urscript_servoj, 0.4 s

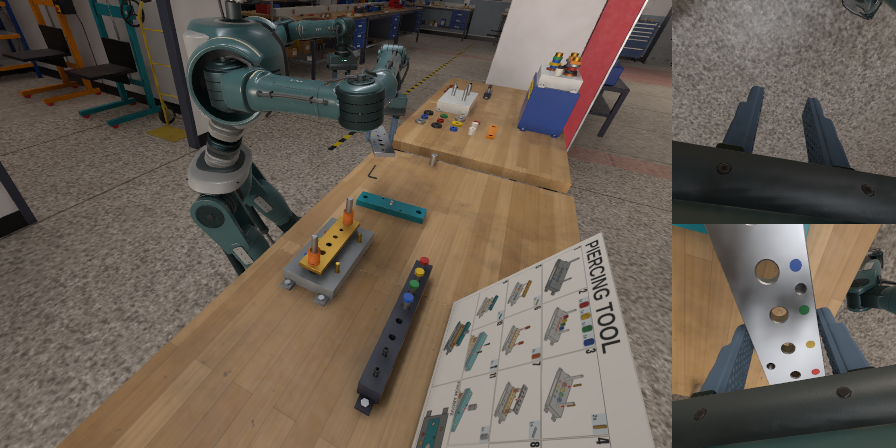R joints 94 32 -85 105 95 -96 -16, 427 -98 187, 0 0 -100, -100 1 0, 56. L joints 102 82 -89 125 -81 99 -32, 339 347 200, -1 0 -100, -96 -26 1, 35. Torso joints 430. Base. Camera 234 -984 549, 8 79 -61, 100 -5 6
servoj([1.6354, 0.5654, -1.4893, 1.8354, 1.6585, -1.6680, -0.2829]) # right
rq_move(125) # right
servoj([1.7779, 1.4383, -1.5615, 2.1775, -1.4224, 1.7359, -0.5523]) # left
rq_move(173) # left
set_torso([0.430])
set_base([0.000, 0.000, 0.0000])

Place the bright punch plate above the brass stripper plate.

servoj([1.6409, 0.5646, -1.4851, 1.8382, 1.6637, -1.6735, -0.2786]) # right
rq_move(151) # right
servoj([1.7785, 1.4438, -1.5608, 2.1825, -1.4230, 1.7352, -0.5528]) # left
set_base([0.017, -0.056, -0.2345])
